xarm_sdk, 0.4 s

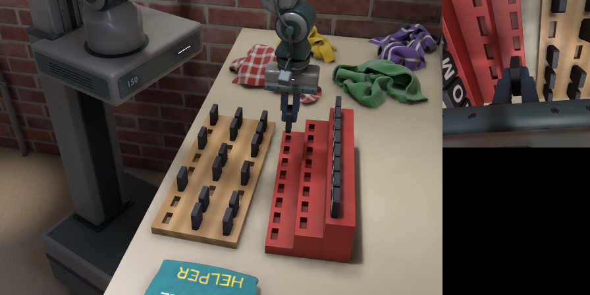R 554 33 148, 0 0 -100, -91 -41 0, 11. Base. Camera 1021 -840 821, -48 63 -61, 81 59 -3
arm.set_servo_cartesian([554.5, 32.6, 148.2, 179.9, -0.2, -66.1])
arm.set_gripper_position(86)
base.move(0.0, 0.0, 0.0)

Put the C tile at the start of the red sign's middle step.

arm.set_servo_cartesian([566.5, 120.7, 131.9, 180.0, -0.2, -64.7])
arm.set_gripper_position(1)
base.move(-0.1, 0.0, 0.0)
